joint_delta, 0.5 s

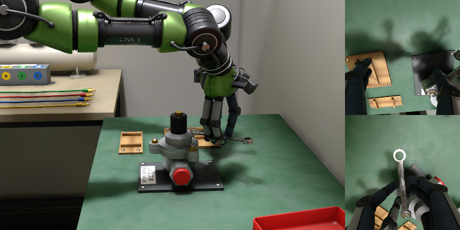R joints -10 2 85 26 -55 132, 532 -111 105, 5 -4 -100, -67 -74 0, 22, tips 0 -20 146, 12 19 146, -12 19 146. L joints -18 17 63 40 -79 87, 523 5 89, 1 1 -100, -24 -97 -1, 126, tips 0 75 145, 12 -73 147, -12 -74 147. Torso joints 815. Base. Camera 366 -1021 457, 6 95 -32, 100 -6 0

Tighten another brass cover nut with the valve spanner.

R492493512483507508493t500505500i500496500m500495500 L498498504506491493500t500512494i500500500m500500500 B500500500
